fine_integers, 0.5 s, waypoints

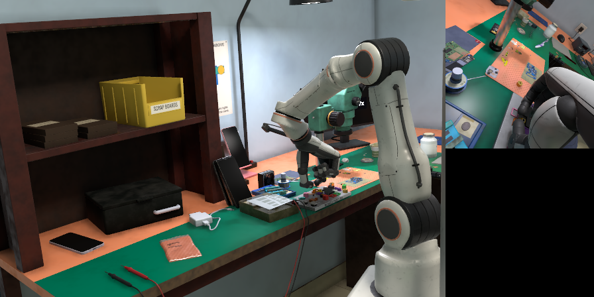R 434 -372 29, 3 0 -100, -36 -93 -1, 1, tips 24 50 155, 25 83 157, 9 61 104, -14 57 92, -31 56 83. Camera -201 1183 560, 52 -83 -22, -86 -51 -8
43372,-37211,2908,-30827,5679,-527,58,2437,5037,15484,2541,8314,15671,920,6136,10396,-1394,5734,9181,-3077,5638,8255

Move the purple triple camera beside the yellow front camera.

39432,-39614,5257,-30500,6980,-241,53,2433,5083,15482,2511,8268,15646,914,6190,10496,-1402,5719,9416,-3014,5617,8356
